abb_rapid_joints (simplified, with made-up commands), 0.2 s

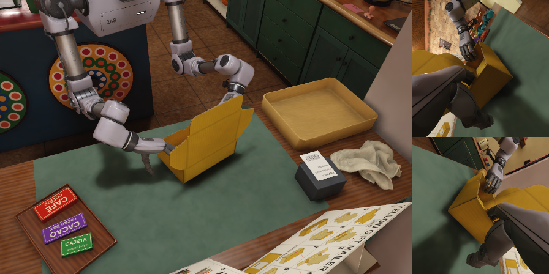R joints 9 3 112 44 -84 -79, 521 -159 58, 48 9 -87, 13 97 18, 72, tips 15 5 124, 25 94 125, 5 90 125, -15 93 121, -37 88 109. L joints 11 -1 111 43 -89 -79, 516 130 60, 43 -14 -89, -8 98 -19, 63, tips 15 -8 125, 24 -86 125, 5 -86 125, -14 -88 121, -36 -86 110. Torso joints 491. Base. Camera 1093 -499 888, -51 47 -72, 63 77 5
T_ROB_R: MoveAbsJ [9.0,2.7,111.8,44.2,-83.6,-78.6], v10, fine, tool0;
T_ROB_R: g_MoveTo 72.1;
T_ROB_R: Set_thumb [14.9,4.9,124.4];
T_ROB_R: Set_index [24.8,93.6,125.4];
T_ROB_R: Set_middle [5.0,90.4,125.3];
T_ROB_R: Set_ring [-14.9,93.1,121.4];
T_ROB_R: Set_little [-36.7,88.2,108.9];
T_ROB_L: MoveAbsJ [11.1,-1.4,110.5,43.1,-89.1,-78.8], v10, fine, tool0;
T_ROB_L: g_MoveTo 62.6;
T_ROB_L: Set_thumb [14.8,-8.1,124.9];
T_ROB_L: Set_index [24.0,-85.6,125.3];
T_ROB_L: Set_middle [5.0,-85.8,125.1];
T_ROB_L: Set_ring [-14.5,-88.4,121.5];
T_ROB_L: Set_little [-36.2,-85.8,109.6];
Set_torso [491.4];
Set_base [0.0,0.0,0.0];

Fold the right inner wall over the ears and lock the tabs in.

T_ROB_R: MoveAbsJ [8.0,3.6,110.4,44.4,-80.3,-79.1], v80, fine, tool0;
T_ROB_R: g_MoveTo 70.5;
T_ROB_R: Set_thumb [15.0,5.5,124.4];
T_ROB_R: Set_index [24.7,93.3,125.5];
T_ROB_R: Set_middle [5.0,87.4,124.7];
T_ROB_R: Set_ring [-11.9,63.1,117.4];
T_ROB_R: Set_little [-35.7,84.2,109.8];
T_ROB_L: MoveAbsJ [10.1,-0.2,109.4,43.7,-86.3,-79.5], v80, fine, tool0;
T_ROB_L: g_MoveTo 47.6;
T_ROB_L: Set_thumb [14.9,-8.0,124.9];
T_ROB_L: Set_index [24.0,-86.8,125.3];
T_ROB_L: Set_middle [5.0,-73.2,123.1];
T_ROB_L: Set_ring [-12.6,-63.0,117.4];
T_ROB_L: Set_little [-35.9,-85.9,109.5];
Set_base [-0.1,0.0,0.0];
